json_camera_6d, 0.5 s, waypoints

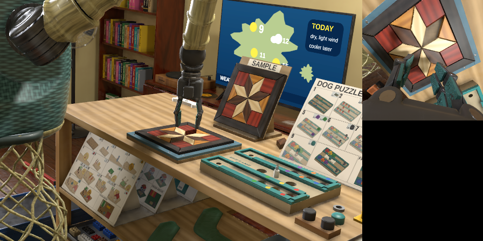R 23 2 1740, -6 96 28, 99 10 -13, 54. Base. Camera 1486, 7 -96 -28
{"arm": {"position": [0.023, 0.002, 1.740], "rotation": [0.152, -0.270, 0.951, 0.987, 0.101, -0.129], "gripper": 0.054}, "base": [0.000, 0.000, 0.000]}

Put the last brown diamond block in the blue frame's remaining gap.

{"arm": {"position": [0.214, 0.005, 1.769], "rotation": [0.460, -0.221, 0.860, 0.886, 0.180, -0.428], "gripper": 0.054}, "base": [0.000, 0.000, 0.000]}
